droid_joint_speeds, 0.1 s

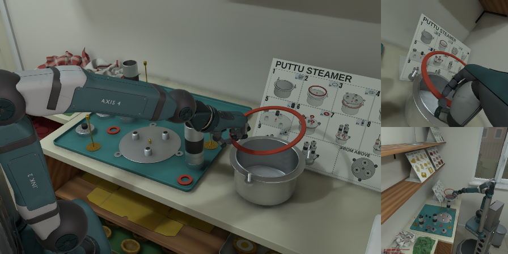R joints -1 -13 128 14 10, 522 28 164, 26 11 -96, 96 -12 25, 1, tips 17 35 107, 19 55 108, 7 45 63. Torso joints 474. Base. Camera 60 -690 781, 35 75 -56, 90 -43 -2

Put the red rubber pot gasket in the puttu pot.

[0.04, 0.01, 0.06, -0.07, -0.03, 1.00, 0.000, 0.000, 0.000, 0.000, 0.000, 0.000, 0.000, 0.000, 0.000, 0.000, 0.000, 0.000, 0.00]
